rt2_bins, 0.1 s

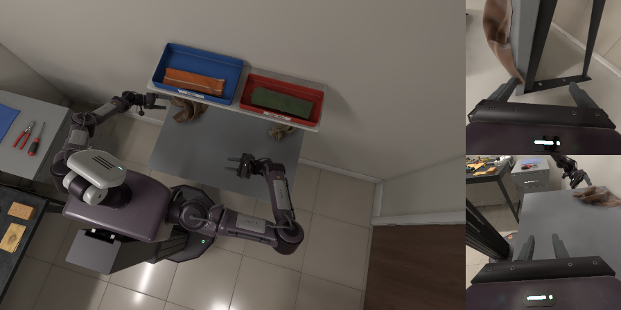R 341 -252 872, 0 86 -50, 100 0 0, 36. L 630 215 717, 36 -81 -46, -19 42 -89, 109. Base. Camera 62 -351 2041, 27 8 -96, 28 -96 0

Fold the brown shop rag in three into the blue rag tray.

0 128 128 128 128 128 128 172 128 128 129 126 128 128 18 128 128 128
